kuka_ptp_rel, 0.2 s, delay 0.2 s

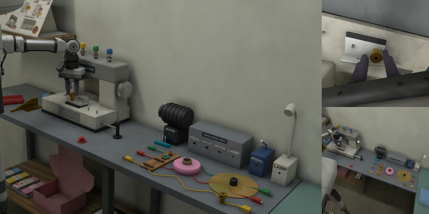R joints -51 94 94 89 86 86 130, 801 66 128, 1 0 -100, -21 98 0, 32. Torso joints 607. Base. Camera -691 -1049 708, 86 38 -33, 42 -91 5

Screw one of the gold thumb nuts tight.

PTP_REL {A1 -0.10, A2 -0.01, A3 -0.01, A4 0.11, A5 -0.05, A6 -0.03, A7 -25.54}
